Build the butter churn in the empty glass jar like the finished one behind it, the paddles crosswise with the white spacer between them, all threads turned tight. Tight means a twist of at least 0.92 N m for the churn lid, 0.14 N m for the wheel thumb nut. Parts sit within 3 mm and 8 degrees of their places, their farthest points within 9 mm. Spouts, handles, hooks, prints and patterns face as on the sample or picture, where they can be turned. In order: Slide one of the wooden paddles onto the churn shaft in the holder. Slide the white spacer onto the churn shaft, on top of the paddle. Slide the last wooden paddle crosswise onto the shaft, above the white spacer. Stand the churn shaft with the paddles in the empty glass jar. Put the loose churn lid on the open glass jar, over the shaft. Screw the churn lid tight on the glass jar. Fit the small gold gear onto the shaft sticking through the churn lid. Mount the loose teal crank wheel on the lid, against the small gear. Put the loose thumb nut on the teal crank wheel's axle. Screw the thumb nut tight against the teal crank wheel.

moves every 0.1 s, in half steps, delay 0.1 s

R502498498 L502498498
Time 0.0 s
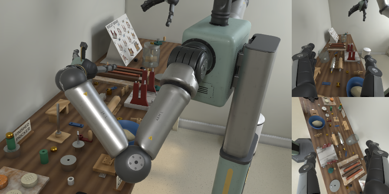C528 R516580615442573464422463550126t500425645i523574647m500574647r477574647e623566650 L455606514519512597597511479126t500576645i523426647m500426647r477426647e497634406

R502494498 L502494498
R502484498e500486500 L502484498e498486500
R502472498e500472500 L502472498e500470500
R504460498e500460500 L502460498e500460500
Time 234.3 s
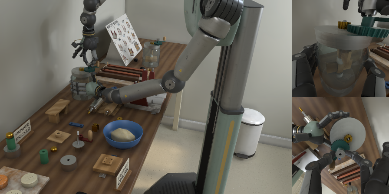C528 R433648616500600500431501573020t500480644i523602630m500518646r477599632e478538663 L425677615433509573574500568114t500567646i523436647m500436647r477436647e535630535

R504500498500602500500t500520492i500494505m500471486r500493505
R504500498500604500500t500519492i500494505r500494504
R504500498500606502500i500493505r500496503e499520506
R504500498500604502500i500493504r500494504
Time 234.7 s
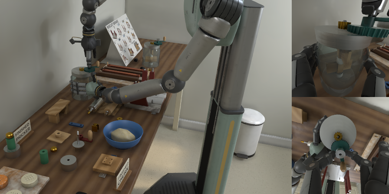C528 R433648616500600500501500600019t500481644i523595635m500517646r477591638e477544666 L425677615433509573574500568114t500567646i523436647m500436647r477436647e535630535

R504500498500594502500i500493504
R504500498500578500500i500493504r500498501
R504500498500544500500i500494504r500499500
R504500498500516500500i500494503
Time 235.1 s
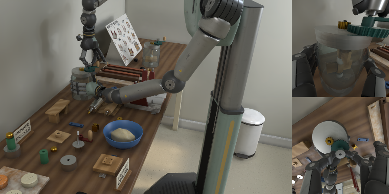C528 R433648616500600500565500576019t500481644i523587640m500517646r477586642e478548667 L425677615433509573574500568114t500568646i523436647m500436647r477436647e536631535

Ri500494503r500497501
Ri500494503r500496502
Rt500514495i500497502m500478491
Rt500505499i500501500m500492498r500501500
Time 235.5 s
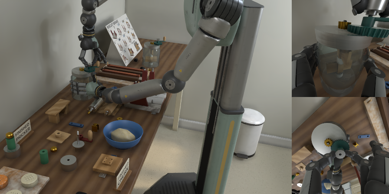C528 R433648616500600500571500570019t500481644i523580644m500517646r477584642e478548668 L425677615433509573574500568114t500568646i523437647m500436647r477436647e535631535

Rt500499500i500503498m500500501r500503499
Ri500503498m500501500
Rt500499500r500501499
Rm500501499
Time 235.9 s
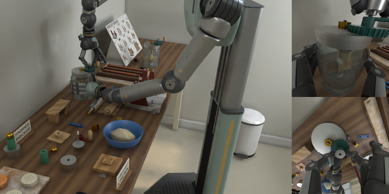C528 R434648616500600500571500570022t500479644i523581643m500519647r477586642e478548668 L425677615433509573574500568114t500568646i523437647m500436647r477436647e535631535

Rt500498500m500503500
Rt500497500m500504500
Rt500496499m500504500
Rt500498499m500502500
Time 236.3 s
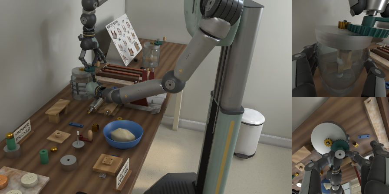C528 R434648616500600500571500571026t500477645i523582643m500521646r477585641e478548668 L425677615433509573574500568114t500568646i523437647m500436647r477436647e536631535

Rt500500499m500502500
Rt500500501i500509495r500508495
R502498498500494500500t500499501i500512493m500502501r500512492
R502498498500466500500i500513492r500513491
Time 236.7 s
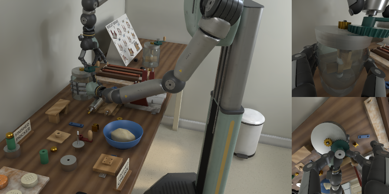C528 R434648616500600500571500571030t500475644i523583642m500523646r477587641e478548668 L425677615433509573574500568114t500568646i523437647m500436647r477436647e535631535

R502496498500436500500i500511493r500510492
R502496498500414500500i500509494r500506495
R502498500500402500500i500507495r500504496
R502496500500396500500
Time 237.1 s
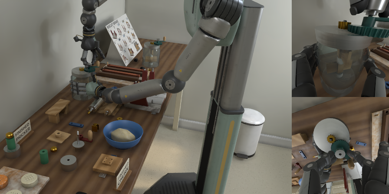C528 R434648616500600500543500590032t500475645i523597634m500524647r477599632e478546667 L425677615433509573574500568114t500568646i523437647m500436647r477436647e535631535

R502496498502394498500i500502498
R502496498502396498500t500499500r500501499e498472478
R502498498500400500500
R502496498500406500500
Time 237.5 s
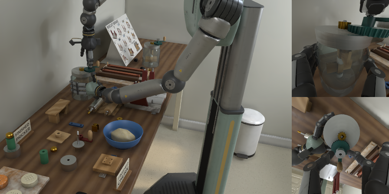C528 R433648616500600500467500594032t500475645i523602630m500525647r477602629e477540664 L425677615433509573574500568114t500568646i523437647m500436647r477436647e536631535

R502496500500422500500
R504498500500454500500
hold
R502498498
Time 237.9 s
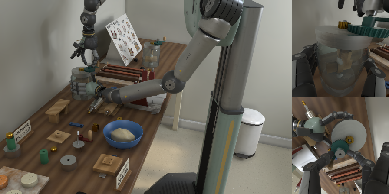C528 R433648616500600499416500554033t500474645i523602629m500525647r477602629e478536663 L425677615433509573574500568114t500568646i523437647m500436647r477436647e536631535

hold
Rt500501500m500498500
Rt500504500m500495500
Rm500494500
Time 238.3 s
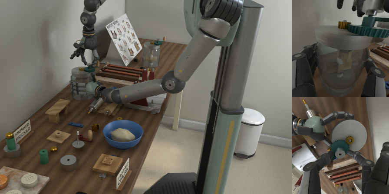C528 R433648616500600499416500554033t500474645i523602629m500524647r477602629e478536662 L425677615433509573574500568114t500568646i523437647m500436647r477436647e536631535

Rt500504500m500495500
Rt500504500m500495500
Rt500504500m500499499
Rt500503499m500493497
Rt500511496i500495504m500480492r500498502
Rt500518492i500494505m500469485r500495504
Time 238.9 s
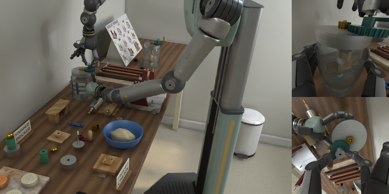C528 R433648616500600499416500554024t500478645i523602629m500520647r477602629e478536662 L425677615433509573574500568114t500568646i523437647m500436647r477436647e536631535

Rt500521491i500494505m500467484r500494505
Ri500494505r500494505
Ri500494505m500469485r500494505
Ri500493505m500470485r500493505
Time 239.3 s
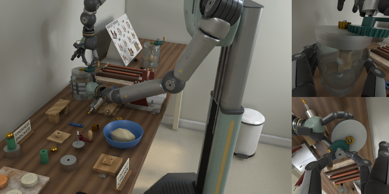C528 R433648616500600499416500554019t500480644i523596634m500517646r477597633e478536662 L425677615433509573574500568114t500568646i523437647m500436647r477436647e536631535

Rt500519492i500493504r500493504
R504496498500504500500i500495503r500493504
R504498498500532500500i500494503m500471486r500493504
R504498498500564500500i500493504r500494504
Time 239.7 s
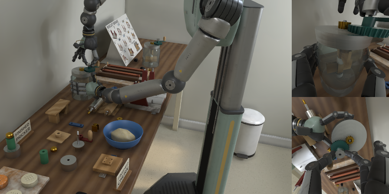C528 R433648616500600499416500554019t500480644i523589640m500517646r477590638e478536663 L425677615433509573574500568114t500568646i523437647m500436647r477436647e536631535

R504498498500586500500
R504500498500598500500i500494503r500494503
R504500496500604502500r500493503
R504500496500604502500 Lt500475503m500511502r500511502
